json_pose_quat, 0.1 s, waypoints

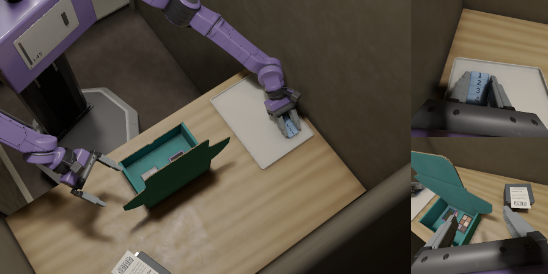R 513 -198 239, 75 25 -61, 31 -95 0, 94. L 778 345 23, 72 -25 -64, -33 -94 0, 40. Base. Camera 889 -327 1527, -19 29 -94, 78 63 4
{"right": {"position": [0.513, -0.198, 0.239], "rotation": [0.071, -0.887, -0.143, -0.433], "gripper": 0.094}, "left": {"position": [0.778, 0.345, 0.023], "rotation": [0.071, 0.894, -0.154, 0.416], "gripper": 0.040}, "base": [0.000, 0.000, 0.000]}

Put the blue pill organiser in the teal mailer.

{"right": {"position": [0.514, -0.197, 0.239], "rotation": [0.068, -0.889, -0.143, -0.430]}, "left": {"position": [0.770, 0.338, 0.093], "rotation": [0.071, 0.895, -0.156, 0.412], "gripper": 0.037}, "base": [0.000, 0.000, 0.001]}
